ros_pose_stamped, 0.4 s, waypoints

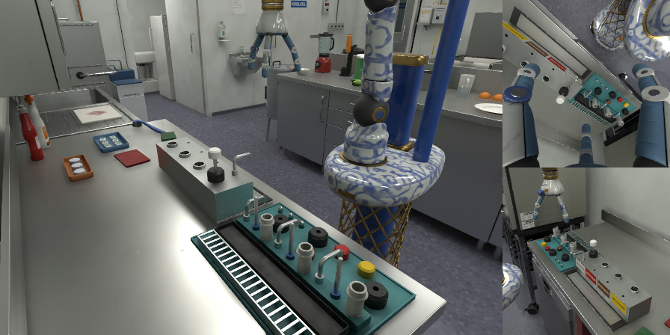R 347 -184 1294, 0 0 -100, 0 100 0, 142, tips 0 -82 147, 71 41 147, -71 41 147. Base. Camera 1062 440 1429, -64 -63 -43, -70 71 -1
pose: {position: {x: 0.3475, y: -0.1836, z: 1.2936}, orientation: {x: 0.000, y: 1.000, z: -0.002, w: 0.001}}
gripper: {position: 0.1421}
thumb: {thumb_x: 0.0000, thumb_y: -0.0818, thumb_z: 0.1467}
index: {index_x: 0.0707, index_y: 0.0408, index_z: 0.1467}
middle: {middle_x: -0.0707, middle_y: 0.0408, middle_z: 0.1467}
base: {forward: 0.0000, left: 0.0000, turn_left: 0.000}

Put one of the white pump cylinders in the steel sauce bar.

pose: {position: {x: 0.3498, y: -0.1861, z: 1.2925}, orientation: {x: 0.000, y: 1.000, z: 0.000, w: 0.000}}
base: {forward: 0.0584, left: -0.0612, turn_left: 0.003}
